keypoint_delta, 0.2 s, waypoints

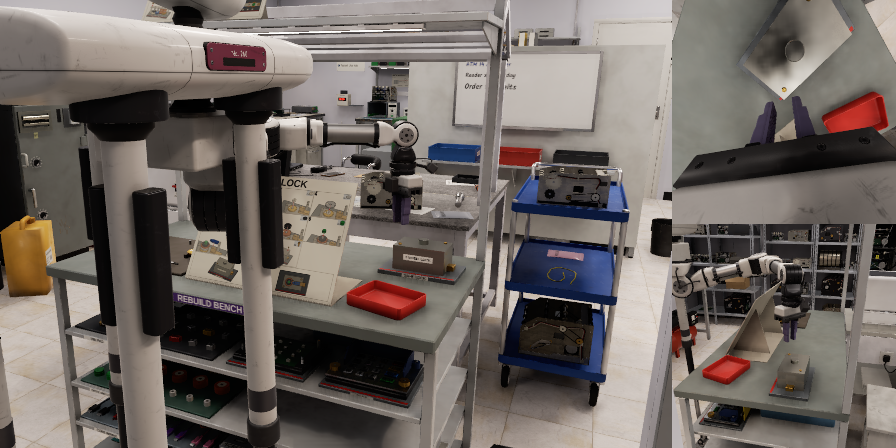R 176 363 1464, 0 100 0, 51 0 -86, 24. Base. Camera 514, 0 25 97, 100 -1 0

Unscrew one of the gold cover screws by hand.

R500524500500500500500500500 B500500500
